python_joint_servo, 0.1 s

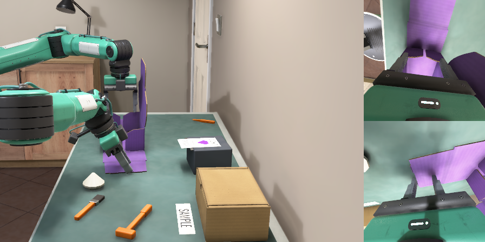R joints 105 54 -111 125 65 -68 83, 562 -224 29, 47 3 -88, 8 99 8, 41. L joints 101 31 -94 94 99 -92 -35, 605 122 100, 1 1 -100, 99 -14 0, 86. Torso joints 468. Base. Camera 359 -1394 518, 29 91 -29, 96 -29 2
right.servo_j([1.840, 0.939, -1.929, 2.179, 1.139, -1.190, 1.453])
right.gripper.move(0.041)
left.servo_j([1.770, 0.547, -1.636, 1.645, 1.734, -1.600, -0.616])
left.gripper.move(0.086)
torso.move(0.468)
base.move(0.000, 0.000, 0.000)

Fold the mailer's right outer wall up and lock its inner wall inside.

right.servo_j([1.850, 0.900, -1.928, 2.168, 1.151, -1.240, 1.484])
right.gripper.move(0.040)
left.servo_j([1.757, 0.545, -1.644, 1.646, 1.727, -1.590, -0.614])
